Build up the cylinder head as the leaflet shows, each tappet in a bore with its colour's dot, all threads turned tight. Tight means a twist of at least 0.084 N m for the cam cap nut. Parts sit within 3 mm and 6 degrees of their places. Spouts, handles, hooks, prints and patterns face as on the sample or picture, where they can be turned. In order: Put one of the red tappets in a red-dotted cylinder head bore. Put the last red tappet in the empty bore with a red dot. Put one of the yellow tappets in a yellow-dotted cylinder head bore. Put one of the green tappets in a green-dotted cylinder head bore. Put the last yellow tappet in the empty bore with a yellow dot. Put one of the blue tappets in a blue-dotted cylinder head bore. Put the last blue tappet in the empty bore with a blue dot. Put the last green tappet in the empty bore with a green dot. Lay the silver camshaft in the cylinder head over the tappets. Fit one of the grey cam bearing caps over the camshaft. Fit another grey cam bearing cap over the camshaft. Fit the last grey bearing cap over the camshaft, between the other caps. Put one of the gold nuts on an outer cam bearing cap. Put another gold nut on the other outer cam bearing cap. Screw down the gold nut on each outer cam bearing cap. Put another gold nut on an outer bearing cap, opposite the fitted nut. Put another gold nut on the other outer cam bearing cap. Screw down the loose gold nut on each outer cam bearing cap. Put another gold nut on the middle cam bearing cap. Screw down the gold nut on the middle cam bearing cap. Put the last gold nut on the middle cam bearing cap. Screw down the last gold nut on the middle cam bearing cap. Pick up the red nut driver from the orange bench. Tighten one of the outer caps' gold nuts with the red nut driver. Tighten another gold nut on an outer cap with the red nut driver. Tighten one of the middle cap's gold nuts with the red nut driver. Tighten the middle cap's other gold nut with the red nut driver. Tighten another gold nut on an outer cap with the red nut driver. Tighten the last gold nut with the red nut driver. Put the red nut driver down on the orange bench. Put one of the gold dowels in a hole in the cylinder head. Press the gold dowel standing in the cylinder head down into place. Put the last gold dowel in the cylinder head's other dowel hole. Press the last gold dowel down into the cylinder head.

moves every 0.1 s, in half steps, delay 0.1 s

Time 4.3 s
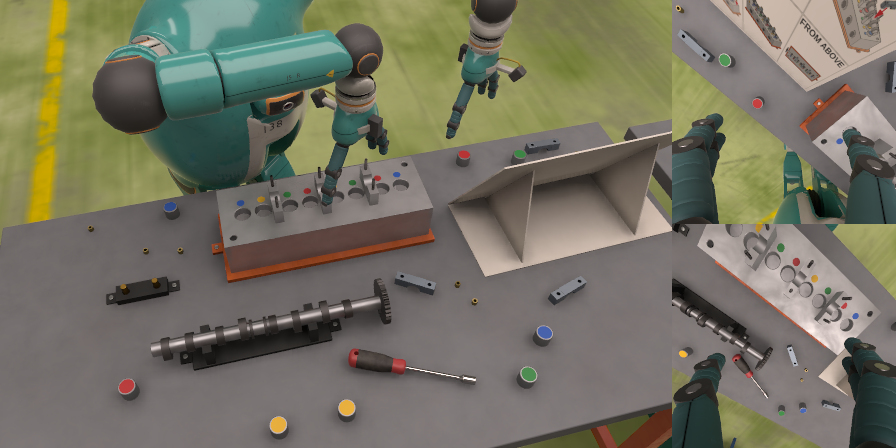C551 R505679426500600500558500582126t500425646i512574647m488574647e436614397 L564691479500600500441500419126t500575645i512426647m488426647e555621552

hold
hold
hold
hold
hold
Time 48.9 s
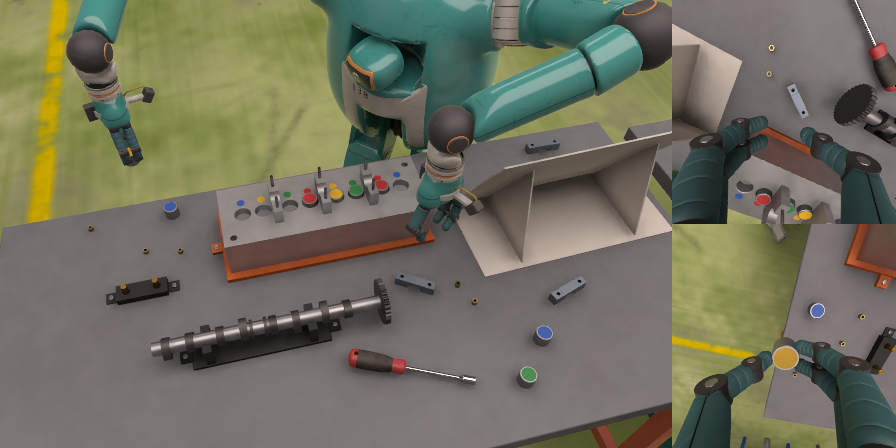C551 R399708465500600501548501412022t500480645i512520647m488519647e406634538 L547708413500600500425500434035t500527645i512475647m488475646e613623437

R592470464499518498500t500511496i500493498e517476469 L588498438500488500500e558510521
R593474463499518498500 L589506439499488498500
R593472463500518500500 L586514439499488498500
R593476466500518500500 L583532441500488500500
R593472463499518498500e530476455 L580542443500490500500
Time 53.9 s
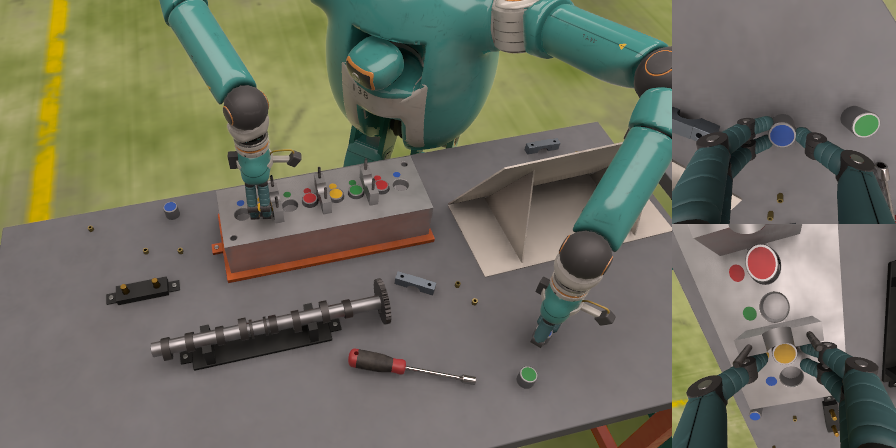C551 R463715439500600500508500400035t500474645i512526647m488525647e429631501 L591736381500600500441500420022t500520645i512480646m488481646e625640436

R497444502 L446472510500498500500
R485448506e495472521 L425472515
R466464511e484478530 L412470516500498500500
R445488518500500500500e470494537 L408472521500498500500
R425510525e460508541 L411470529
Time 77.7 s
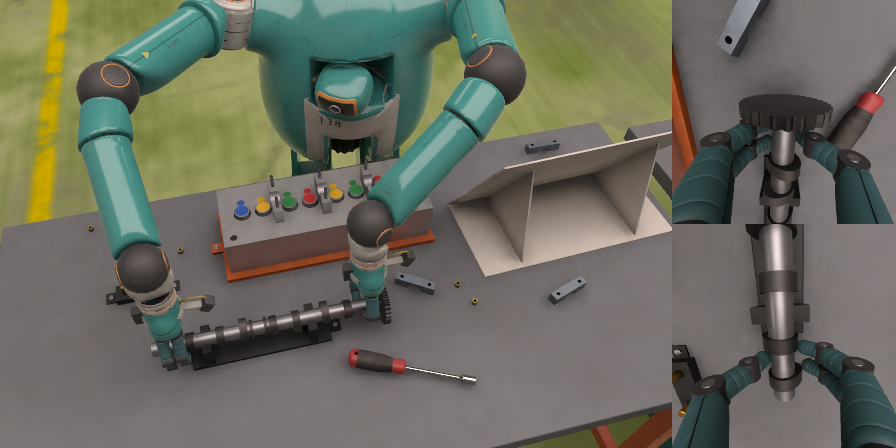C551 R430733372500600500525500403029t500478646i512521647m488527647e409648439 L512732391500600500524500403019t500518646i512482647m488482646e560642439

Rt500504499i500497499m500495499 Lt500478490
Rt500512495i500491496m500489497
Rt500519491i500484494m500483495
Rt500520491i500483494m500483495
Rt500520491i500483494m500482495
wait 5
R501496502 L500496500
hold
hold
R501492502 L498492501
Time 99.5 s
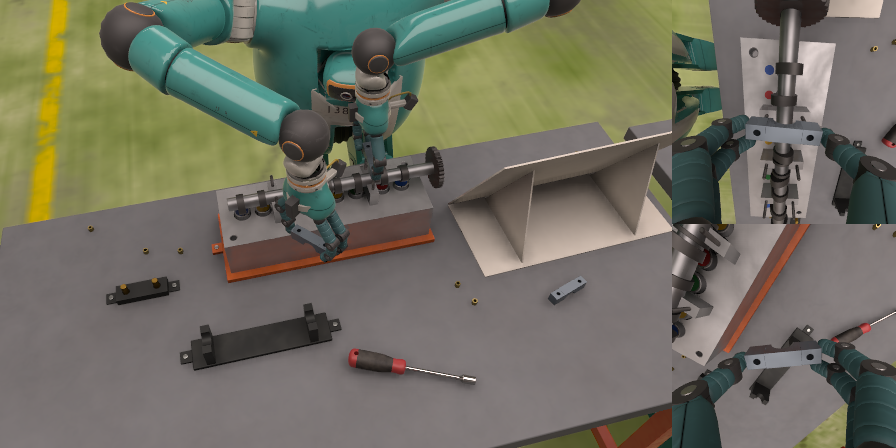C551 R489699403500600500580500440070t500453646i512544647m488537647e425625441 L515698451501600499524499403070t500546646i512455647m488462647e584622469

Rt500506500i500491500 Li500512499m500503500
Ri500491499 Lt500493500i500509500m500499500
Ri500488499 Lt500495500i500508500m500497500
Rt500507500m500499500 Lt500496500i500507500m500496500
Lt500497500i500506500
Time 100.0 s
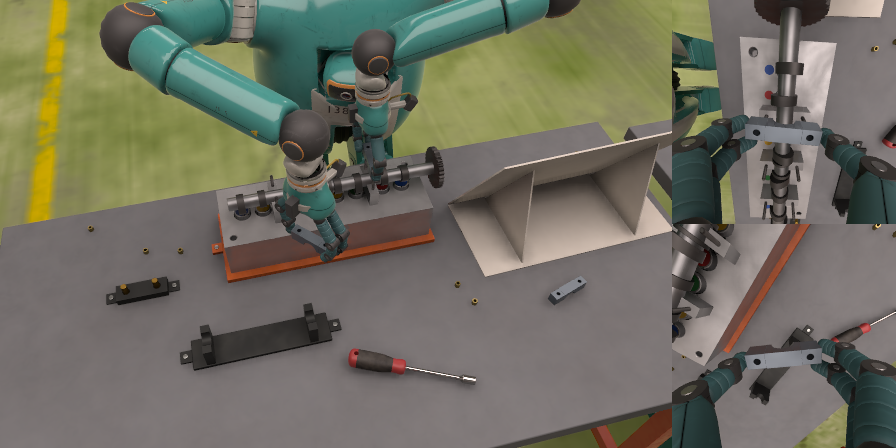C551 R489699403500600500580500440070t500454646i512544647m488537647e425625441 L515698451501600499524499403070t500546645i512455647m488461647e585622469

Ri500489499 Li500507500
Ri500490499 L499500498t500493500i500512499m500503500
L499504498501496502500t500491500i500513499m500505500
Rt500506500i500491499m500501500 L499510498501494502500i500513499
L499516498500494500500i500510500m500502500
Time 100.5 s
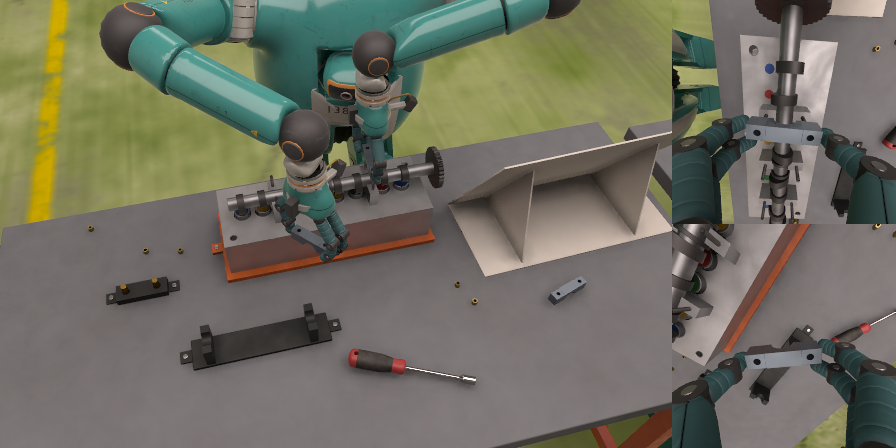C551 R489699403500600500580500440070t500454646i512544647m488537647e425625441 L515699451500600500526500404069t500545646i512455647m488463647e585623469

L499522498500496500500t500494500i500508500m500498500
L497526499t500495500i500507500m500496500
L500526500t500497500m500496500
L500524500i500507500
L500520500t500494500i500512499m500501500
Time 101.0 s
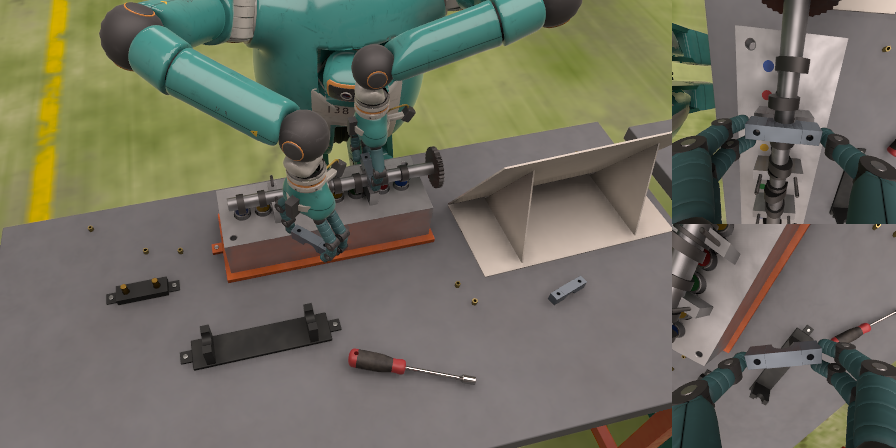C551 R489699403500600500580500440070t500454646i512544647m488537647e425625441 L515706451500600500528500404071t500546646i512454647m488460647e584626467

L500512500t500491499i500514499m500504500
L500504500
hold
Lt500493500i500509500m500500499
Lt500495500i500508500m500498500
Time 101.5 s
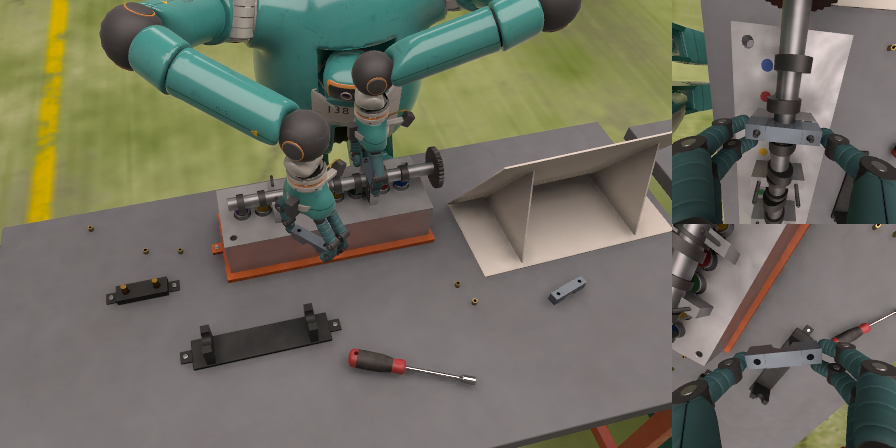C551 R489699403500600500580500440070t500454646i512544647m488537647e425625441 L515707451500600500528500404069t500545645i512455647m488463647e584627467

Lt500496500i500507500m500496500
Lt500497500i500507500
hold
L500500500t500498500i500503500m500500501
Lt500499500i500499500m500501500
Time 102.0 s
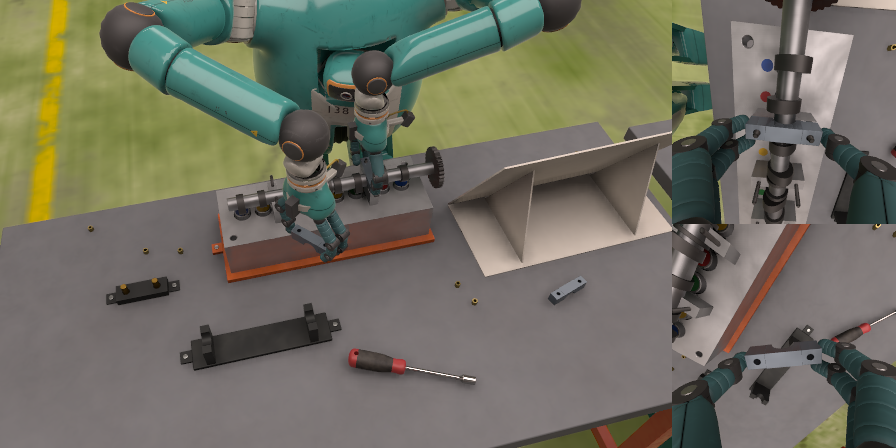C551 R489699403500600500580500440070t500454646i512544647m488537647e425625441 L515707451500600500528500404072t500546646i512454647m488460647e584627467

Lt500501500i500498500m500500499
Lt500503500i500497500m500498500
Lt500504500i500497500m500496500
Lt500508500i500493500m500488500
Lt500506500i500495500m500488500
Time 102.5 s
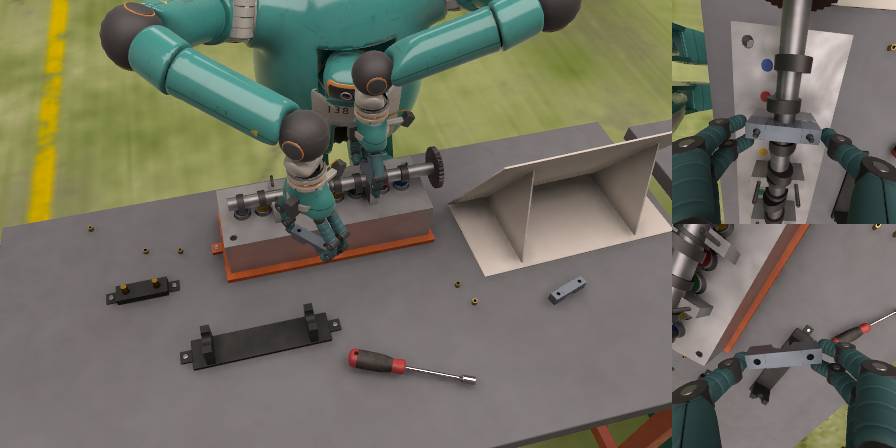C551 R489699403500600500580500440070t500454646i512544647m488537647e425625441 L515707451500600500528500404081t500551646i512450647m488456647e584627467

hold
hold
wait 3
L500498500
L500494500
L504488502
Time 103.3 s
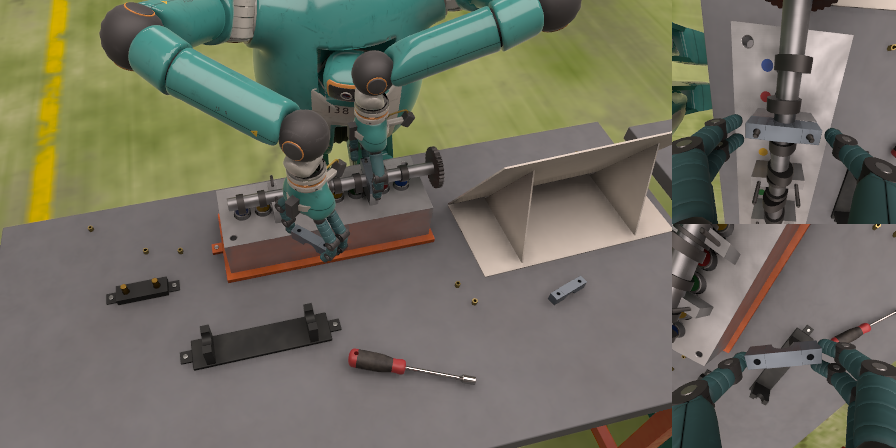C551 R489699403500600500580500440070t500454646i512544647m488537647e425625441 L515707451500600500528500404090t500554646i512447647m488447647e584627467

L509480503
L521474510498502501500e522480519
L540474516500504500500e540478526
L559478523500508500500
L575482529500510500500
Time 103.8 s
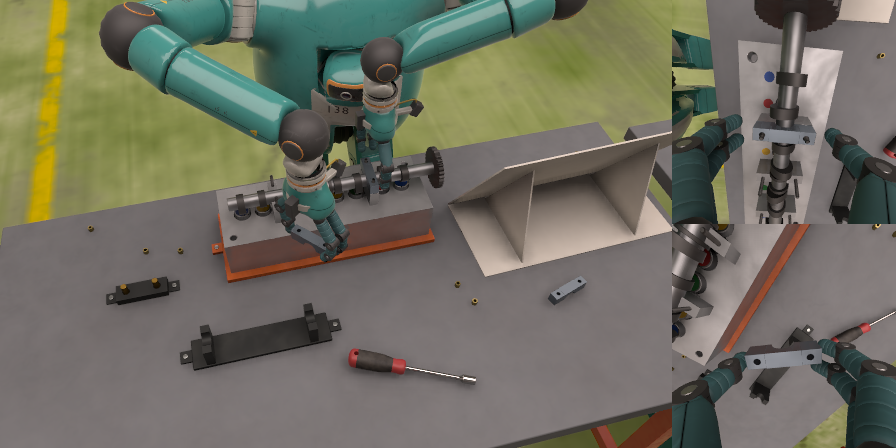C551 R489699403500600500580500440070t500454646i512544647m488537647e425625440 L521701453500600499526499403090t500554646i512447647m488447647e593622472

L583482533500510500500
L586484534502510499500
L586484534502510499500
L586484534500510500500
L582486531500510500500e566500576
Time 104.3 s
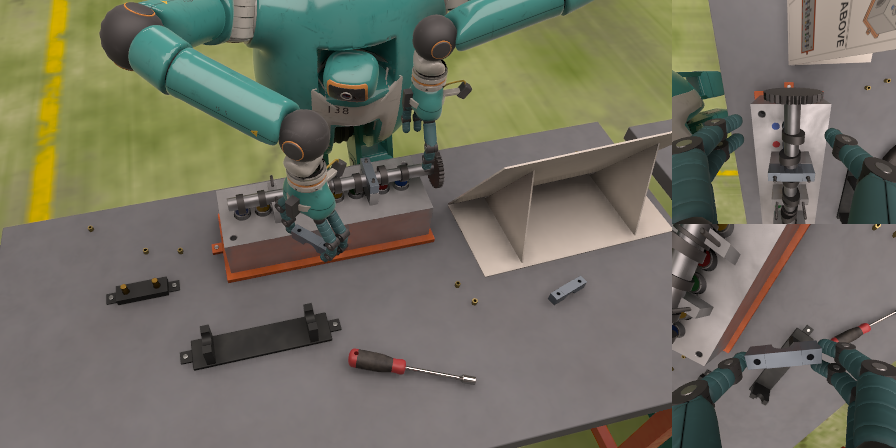C551 R489699403500600500580500440070t500454646i512544647m488537647e425625441 L544697462500600499516499401090t500554646i512447647m488447647e615623489

L572488528502508499500
L555490523502506499500
L536494514502504499500
L519496506
L507498503499502498500
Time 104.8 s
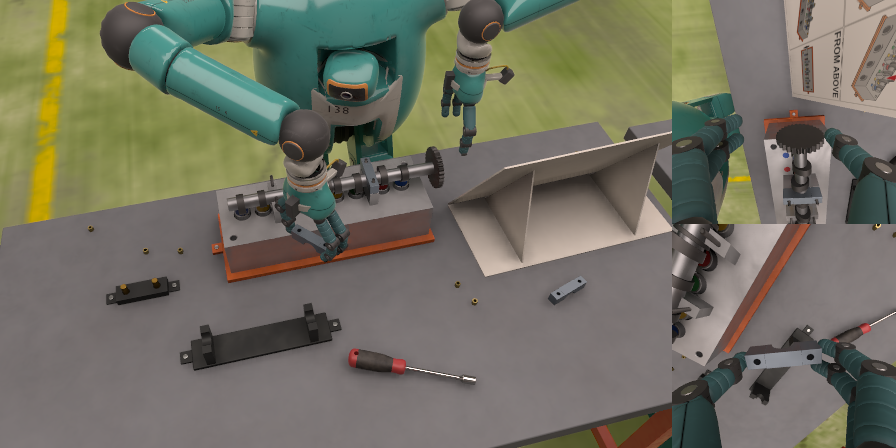C551 R489699403500600500580500440070t500454646i512544647m488537647e425625441 L559694468499600500510500401090t500554646i512447647m488447647e625623502

hold
L499500498500500500500
hold
hold
B500500497
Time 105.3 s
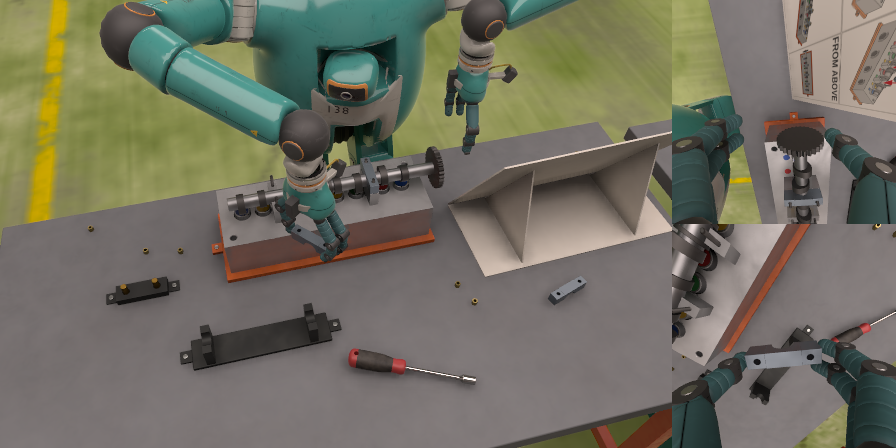C551 R489699403500600500580500440070t500454646i512544647m488537647e425625441 L560694468500600499510499400090t500554646i512447647m488447647e625623502

B501500489
B501500477
L500500500 B501500464
B502500453
B503500444
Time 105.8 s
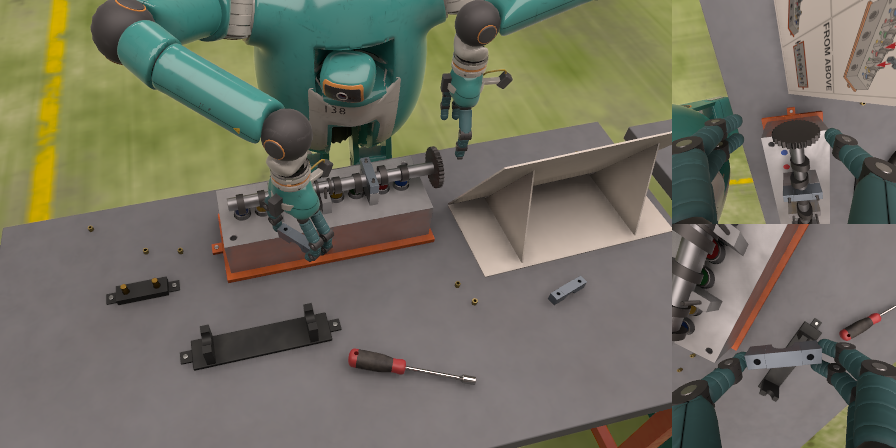C551 R478699404500600500575500433070t500454646i512544647m488537647e416625448 L554694463500600499502499400090t500554646i512447647m488447647e621623489

B503500436
B503500430
B503500425
B503500423
B503500424
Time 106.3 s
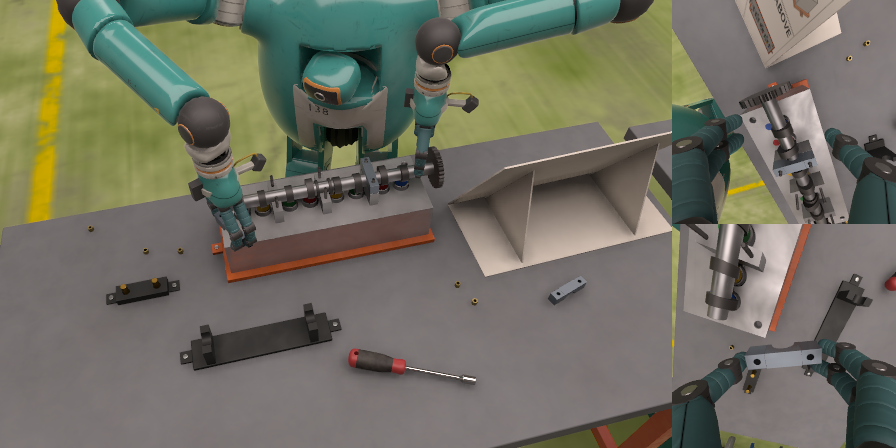C551 R446699413500600499555500417070t500454646i512544647m488537647e397625473 L535694450500600500476500403090t500554646i512447647m488447647e605623458

B503500426
B502500429
B502500435
B502500443
B502501453
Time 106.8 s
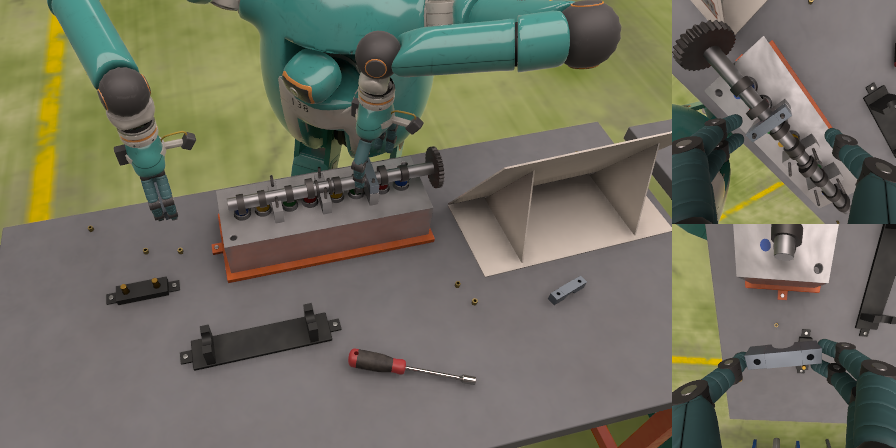C551 R416699431500600499531499405070t500454646i512544647m488537647e385625500 L512694444500600500451500413090t500554646i512447647m488447647e583623433

B502501464
B501500475
B501500487
hold
hold
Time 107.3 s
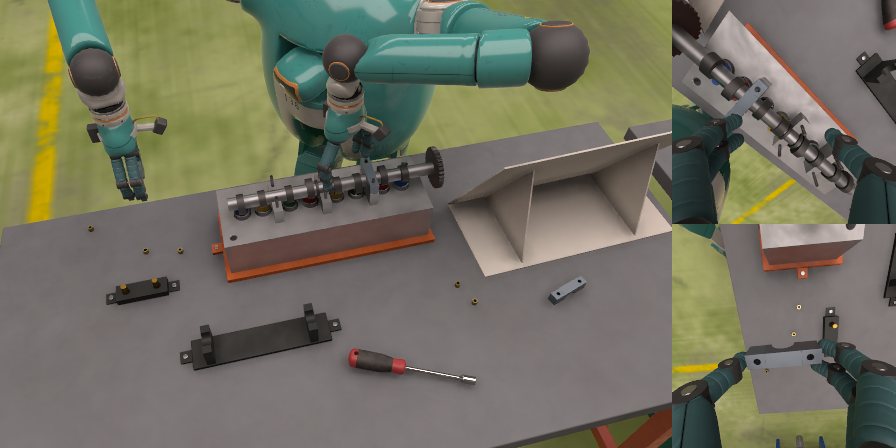C551 R407699439500600499521500402070t500454646i512544647m488537647e383625509 L503694442500600500443500418090t500554646i512447647m488447647e574623426

hold
hold
hold
R510500500 L508498494
R524498500 L520494484500502500500
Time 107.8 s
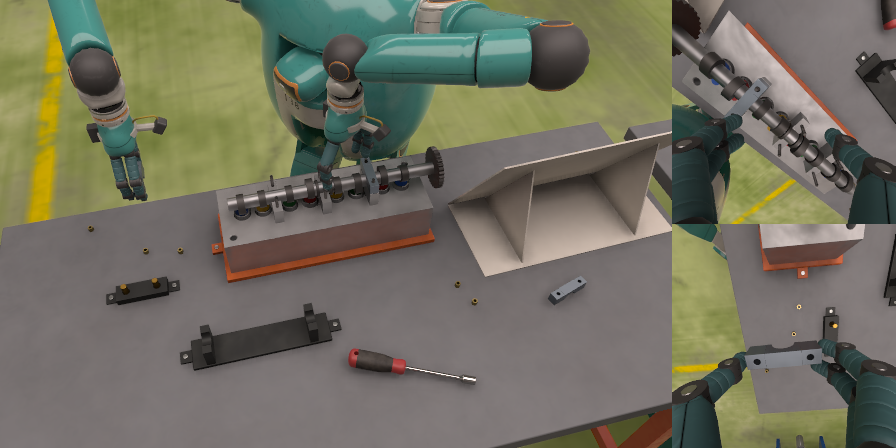C551 R407699439500600500521500402070t500454646i512544647m488537647e383625508 L503694442499600500443499418090t500554646i512447647m488447647e576624426

R547496502 L542488469500506500500
R567496503 L559482455500508500500
R584496503500498500500 L574478445500510500500
R593496502e536482468 L583476436500510500500
R597496504502498499500e542478466 L586476434499510498500
